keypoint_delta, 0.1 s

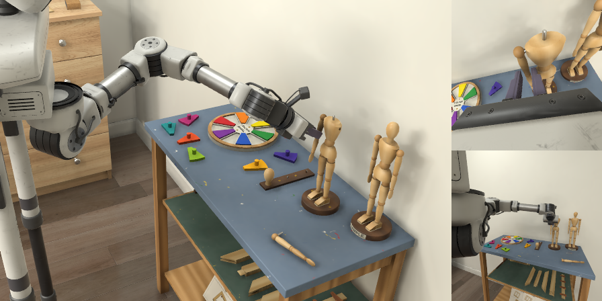R 268 766 1328, 73 55 40, 48 1 -88, 19. Base. Camera 993, 2 53 85, 100 -4 0

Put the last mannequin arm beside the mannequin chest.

R497498498
